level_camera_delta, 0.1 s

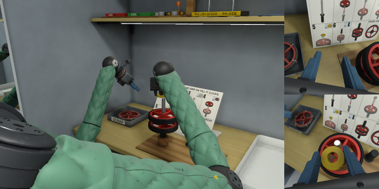R 89 362 1119, 2 69 72, 100 0 -3, 44. L -41 391 1314, 62 72 31, 45 0 -89, 40. Base. Camera 680, 0 31 95, 100 2 0

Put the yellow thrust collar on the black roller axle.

R507502520500500500490 L500500500 B500500500
